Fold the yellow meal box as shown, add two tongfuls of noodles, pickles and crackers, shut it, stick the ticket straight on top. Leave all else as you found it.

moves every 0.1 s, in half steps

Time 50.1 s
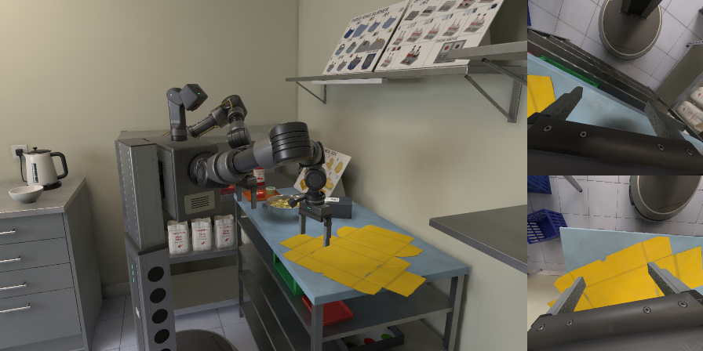C514 R540629528500600500443500582110e517538476 L478628615500600500443500582110e463527667

hold
R500494500 L500494500
R500480500e500482500 L500482500e500482500
R500464500e500464500 L500464500e500464500
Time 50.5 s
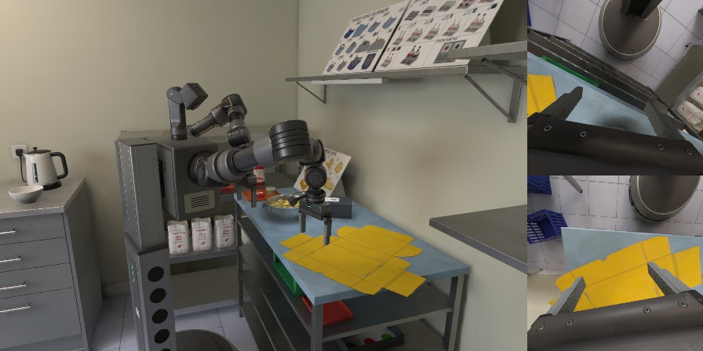C514 R540628528500600500443500582110e516537476 L478626615500600500443500582110e463526667

R499450501e500452500 L499450501e499452501
R499444501e497448500 L499444501e496448501
R500446500e497450500 L500446500e496450501
R500456500e500456500 L500456500e500456500
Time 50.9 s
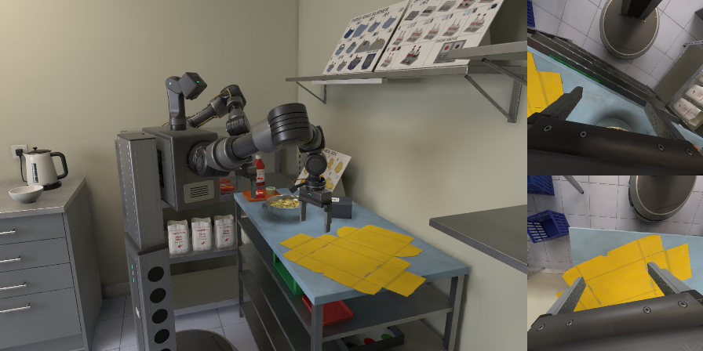C514 R540617528500600500443500582110e516527476 L478615615500600500443500582110e462515668

R500464500e503460500 L500464500e504462499
R500474500e506468500 L500474500e507470499
Le504486499
hold
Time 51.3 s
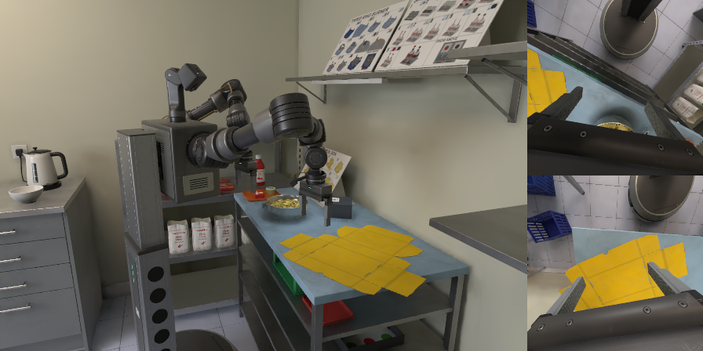C514 R540612528500600500443500582110e517520476 L478610615500600500443500582110e463509667

hold
hold
hold
R501508501510458496460e485504484 L494500548494478497460
R506520503521416493460e472532460 L489502598486456494460
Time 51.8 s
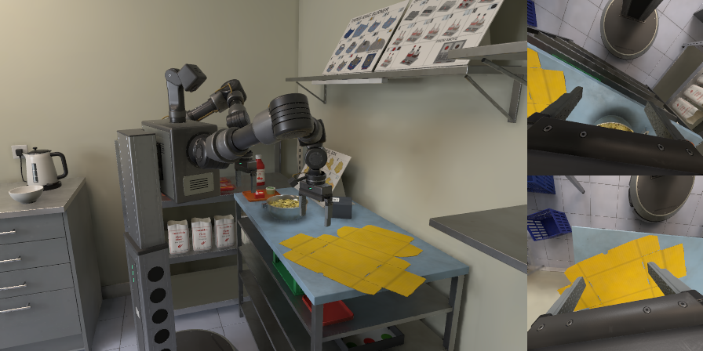C514 R541612528501600502436499577110e516521475 L478610618501600499439501580110e462510671

R506526511524394490460 L485502627482446493460
R504528524523392486500 L483502629483446491500
R504528533523394480460 L485502624486444494460
R505528540523392478460 L486502623486444494460e400522629
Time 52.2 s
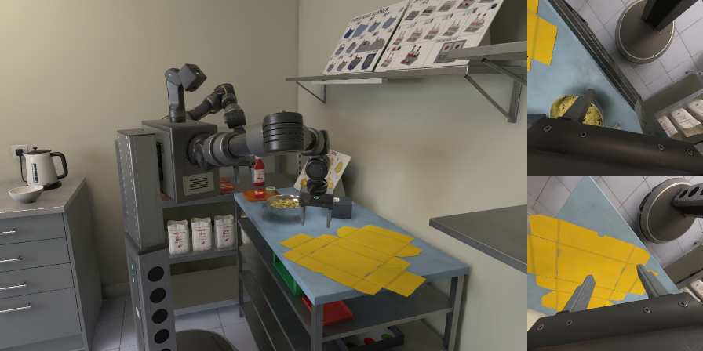C514 R542618532501598520401499512070e511532467 L475611644509599488414513550070e448514702

R507526547521394473460 L486502623484444493460e387526619
R507522552520400472460 L485502619484448493460e383530607
R505516551516416476460 L487502600486456494460e398530581
R504510541510436479470 L491502576490466496467
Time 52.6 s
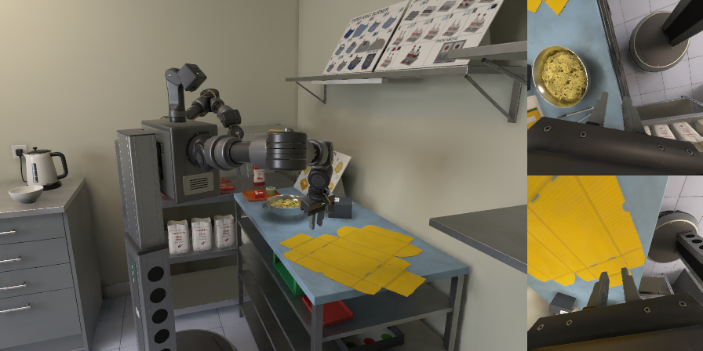C514 R543623542499594534418518447016e514543466 L472611667518597482403521514018e425520724

R504508533510448482500e513544502 L495502561494472497500
R504506530510450482500e513504510 L495500558494472497500
R504506538510444479500e521456524 L492500569492468497500
R502504548510436473500e528438537 L489500583489464494500
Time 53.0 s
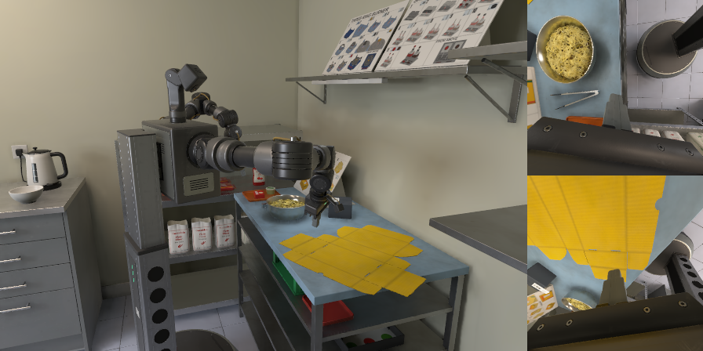C514 R544625548497592540446532422000e517545469 L471611680524595482403523492000e411524732

R505500557512428469500 L488502593489460494500
R507498564513418465500 L488504605487454493500
R508496568514408458500 L489502614484448493500
R509492569515402452500 L489502623484444493500
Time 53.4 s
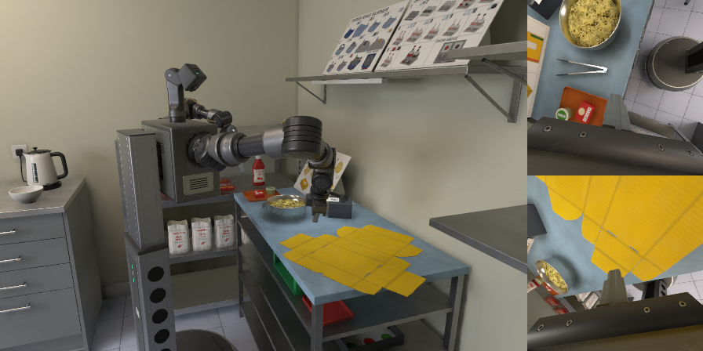C514 R545625561495589545505545411000e525534479 L469612701535592482412525460000e391532739

R509488572512400449500 L486502620484448493500e411530509
R508482571510402448500 L490502578490466496500
R509480569510404448500
R514478562507404448500 L501498501
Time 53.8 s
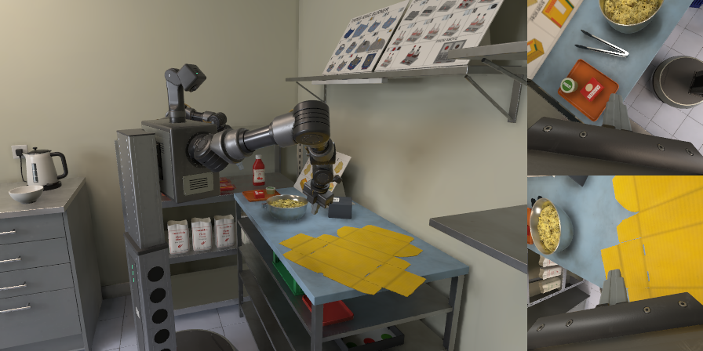C514 R546621576495588548574535443000e532526493 L466612718542590484426524437000e379536740

R515476558506404446500
R512472555503404443500
R511468554500404443500
R514466551499404442500e507466555
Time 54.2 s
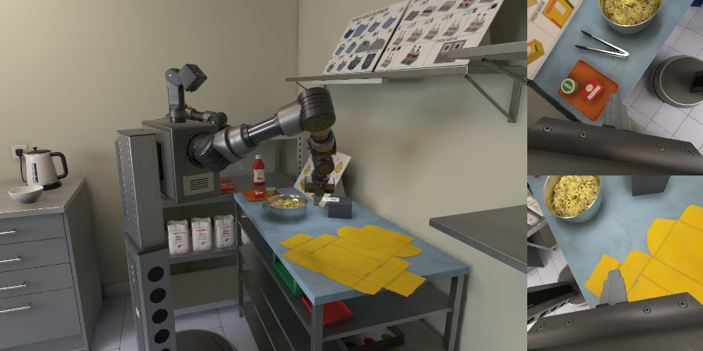C514 R549617586496588547600505498000e536517507 L467612717541590485426524437000e379536740

R517468545498412446500e504472547
R511480526499444465500
hold
hold
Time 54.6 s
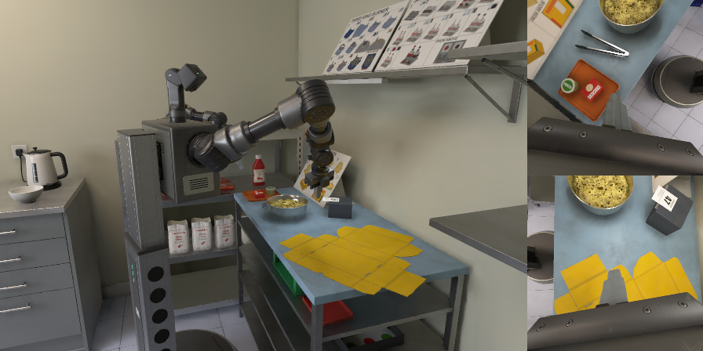C514 R552612594501590544585476547000e536513513 L467612717542590485426524437000e379536740

R500500500500500500500
hold
hold
hold
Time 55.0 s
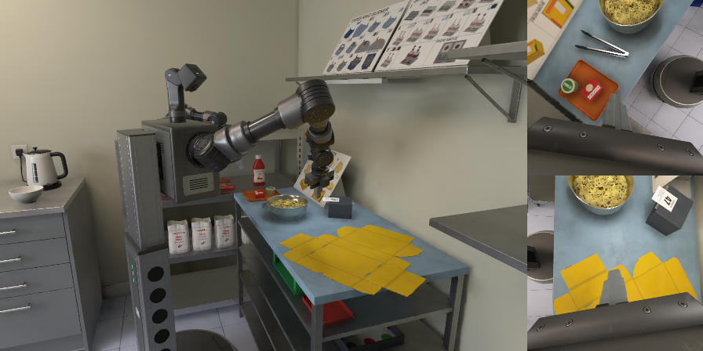C514 R552612594501590544585476547000e536513513 L467612717542590485426524438000e379536740

hold
R501498496
R506496492500502500500
R511492486500504497500
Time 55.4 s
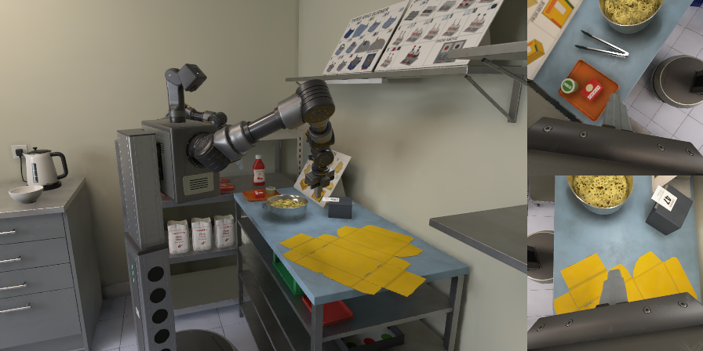C514 R552612593501590544585476546000e536513512 L467612717542590485426524438000e379536740

R517490478499506496500
R521488470499508496500
R527484462500512494500e482492467
R530482454500514494500e478490460
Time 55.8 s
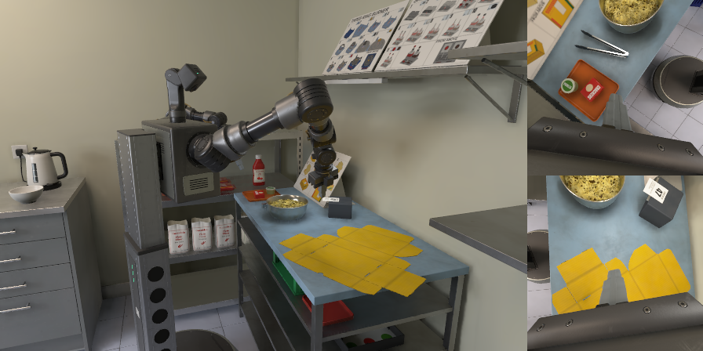C514 R557609587506590544587473541000e534512507 L467612717542590485426524438000e379536740

R532478446500514494500e475492455
R532478441500516494500e472496452
R533480437500518494500e469498446
R532480432501520496500e466504443
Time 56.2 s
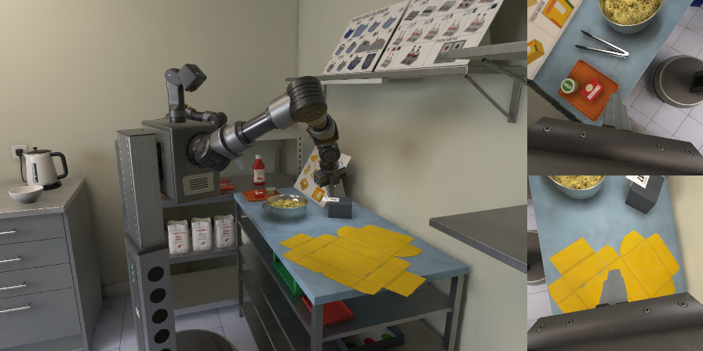C514 R562605577514589543590470533000e528511497 L467612717542590485426524438000e379536740

R529482430503520497500e464508437
R523486427503520497500e464514437
R519490428504520499500e462522436
R513496431506520500500e464530437
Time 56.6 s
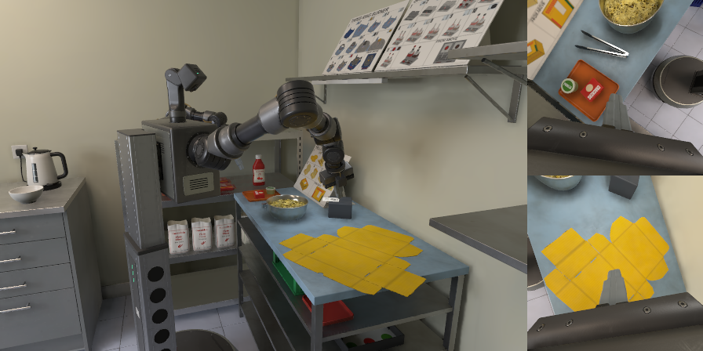C514 R568602561522588543593468518000e520514484 L467612717542590485426524438000e379536740

R508504436507520501500
R503510443508518503500
R498518455510516504500e472552449
R493522465508514506500e478560455
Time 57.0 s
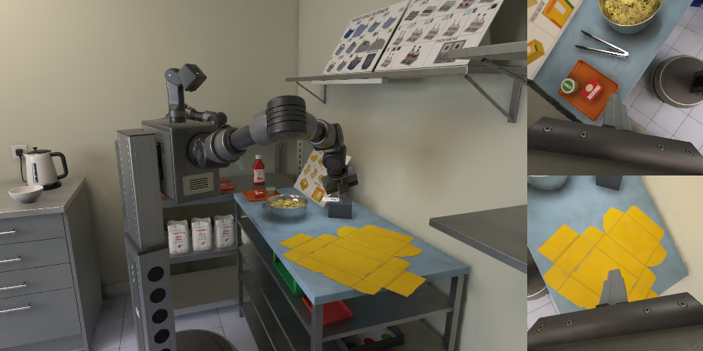C514 R569603549526585545595469503000e513523472 L467612717542590485426524438000e379536740

R489528477510510507500e483568460
R486532491511508509500e489574466
R483536506513504510500e497576477
R480536517510502510500e506576489
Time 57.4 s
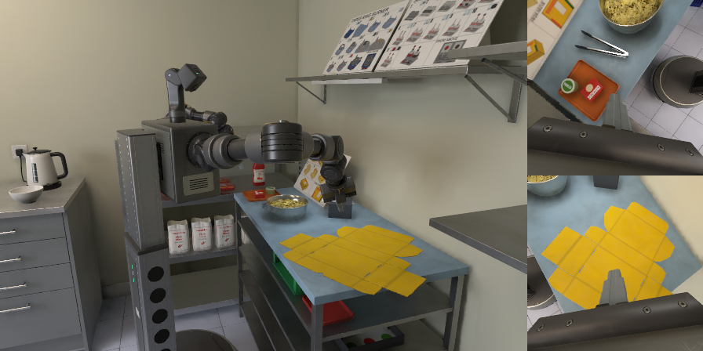C514 R566610546524583551597475496000e511538465 L467612717542590485426524438000e379536740

R479536530510498510500e513576499
R480532542510494510500e521576507 L500500500
R478530552508490509500e528568514
R478526561506488509500e532564524
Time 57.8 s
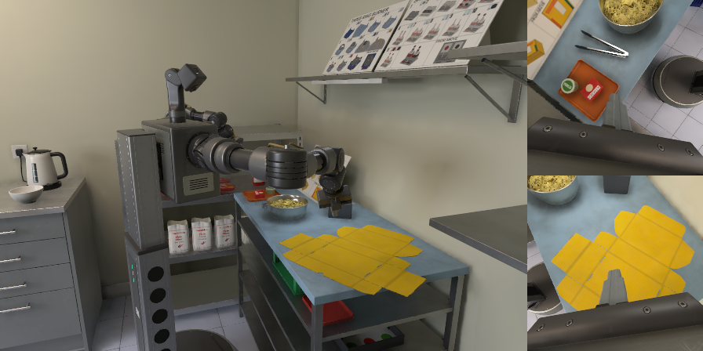C514 R562616553518581556598481497000e514553465 L467612717542590485426524438000e379536740

R477520565504486507500e538556530
R478514569503484506500e542546537
R478508569501482501500e545532543
R480502568499480501500e545526548
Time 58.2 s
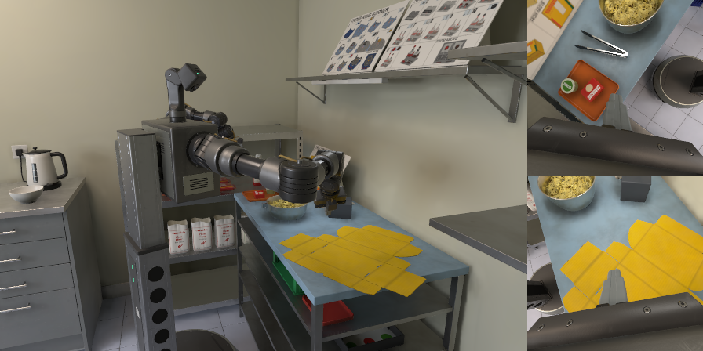C514 R558620568507580560599485508000e522562473 L467612717542590485426524438000e379536740

R480498565497480500500e546518553
R481494561494480497500e545508554
R483492554494480494500e541496550
R484488549493480493500e539490551
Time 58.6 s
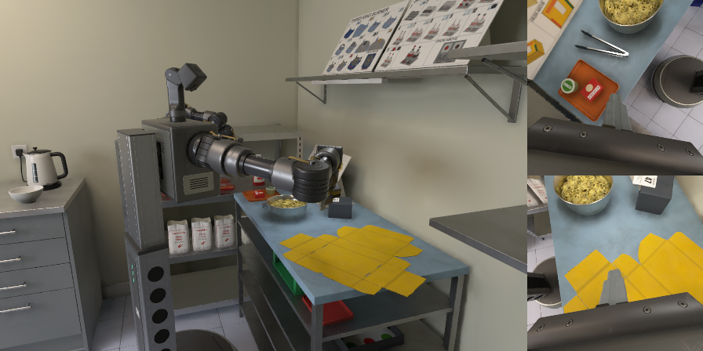C514 R554619580500582558596484523000e531564483 L467612717542590485426524438000e379536740

R487488544493482493500e536482548
R490486538492484491500e534480548
R494484531492486491500e528476543
R496484527490486490500e524476541
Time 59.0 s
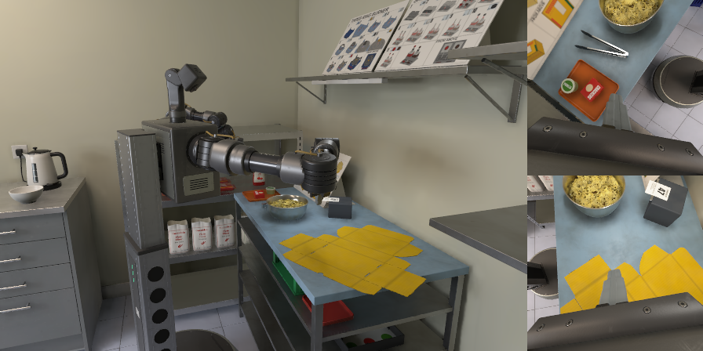C514 R552616588498585553592480535000e538560493 L467612717542590485426524438000e379536740

R498486521490488490500e520476537
R500486517492490491500e518474533 Le500502500
R500486514493492493500e514474526
R500488508493492493500e511478520
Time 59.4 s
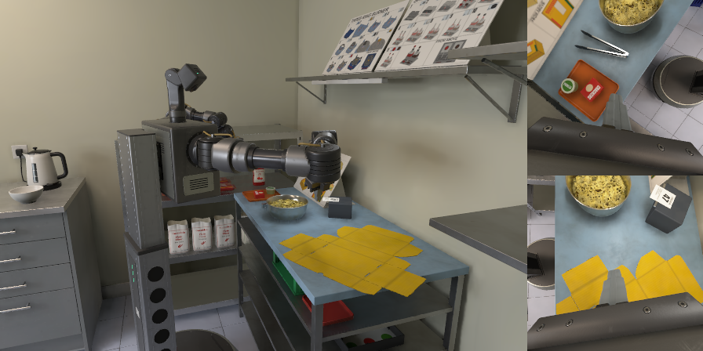C514 R552614592500588548588477543000e542555499 L467612717542590485426524438000e379536740

R500492506494494494500e507482518
R500494506494496497500
R501494504497498497500
hold
